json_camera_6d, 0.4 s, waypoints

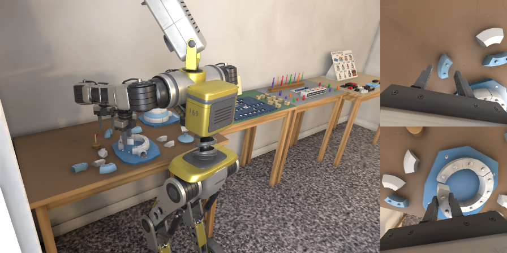R -300 66 1267, -5 90 44, 38 -39 84, 25. L -444 -3 1428, -5 89 45, 100 5 2, 53. Base. Camera 701, 5 -90 -44
{"right": {"position": [-0.300, 0.066, 1.267], "rotation": [-0.926, -0.202, 0.320, 0.375, -0.389, 0.841], "gripper": 0.025}, "left": {"position": [-0.444, -0.003, 1.428], "rotation": [0.006, -0.445, 0.895, 0.999, 0.048, 0.017], "gripper": 0.053}, "base": [0.000, 0.000, 0.000]}

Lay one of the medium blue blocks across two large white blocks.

{"right": {"position": [-0.308, 0.081, 1.261], "rotation": [-0.905, -0.221, 0.364, 0.423, -0.376, 0.824], "gripper": 0.020}, "left": {"position": [-0.444, -0.003, 1.428], "rotation": [0.006, -0.446, 0.895, 0.999, 0.050, 0.018], "gripper": 0.053}, "base": [0.000, 0.000, 0.000]}
